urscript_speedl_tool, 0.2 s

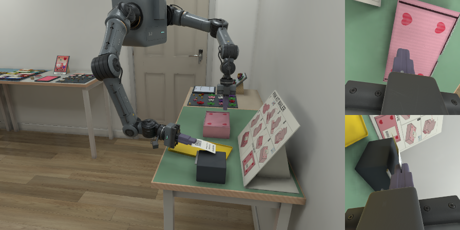R 81 497 940, 90 11 -42, 10 -99 -5, 0. L 276 469 1272, -2 99 -14, -99 0 14, 0. Base. Camera 605, 0 37 93, 100 1 0

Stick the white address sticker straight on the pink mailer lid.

speedl(in_tool([0.227, -0.003, -0.029, 0.01, -0.01, -0.01]), a=5) # right
rq_move(254) # right
speedl(in_tool([0.000, 0.000, 0.000, 0.00, 0.00, 0.00]), a=5) # left
rq_move(255) # left
set_base([0.000, 0.000, 0.00])
